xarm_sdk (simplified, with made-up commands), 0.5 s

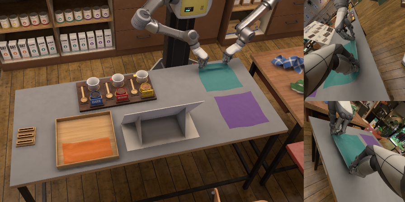R 574 -96 859, 1 1 -100, 82 57 1, 0, tips 17 42 135, 26 53 135, 6 53 136, -11 47 60. L 575 95 861, 1 -2 -100, -23 97 -2, 0, tips 18 -47 135, 27 -59 136, 7 -62 135, -11 -47 60. Base. Camera 1999 -900 2231, -64 21 -74, 27 96 3
right.set_servo_cartesian([574.4, -95.6, 859.3, 179.2, 0.0, 125.1])
right.set_gripper_position(0)
right.move_thumb(17.0, 41.6, 135.3)
right.move_index(25.8, 52.8, 135.2)
right.move_middle(6.0, 52.7, 136.3)
right.move_ring(-10.6, 46.9, 60.2)
left.set_servo_cartesian([574.6, 94.6, 860.6, -179.0, 0.1, -167.0])
left.set_gripper_position(0)
left.move_thumb(17.9, -46.8, 134.8)
left.move_index(26.7, -59.3, 136.4)
left.move_middle(6.8, -61.9, 135.1)
left.move_ring(-10.8, -46.7, 60.4)
base.move(0.0, 0.0, 0.0)

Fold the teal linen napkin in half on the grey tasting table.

right.set_servo_cartesian([579.0, -96.1, 863.0, 179.2, 0.0, 125.4])
right.move_thumb(19.0, 59.6, 129.3)
right.move_index(23.1, 44.6, 131.9)
right.move_middle(5.6, 44.4, 131.8)
right.move_ring(-10.6, 46.3, 60.6)
left.set_servo_cartesian([579.1, 94.4, 864.5, -179.1, 0.1, -167.0])
left.move_thumb(19.6, -62.2, 129.1)
left.move_index(23.7, -48.7, 132.3)
left.move_middle(6.4, -55.3, 132.1)
left.move_ring(-10.8, -46.0, 60.7)
base.move(-0.1, 0.1, 0.0)
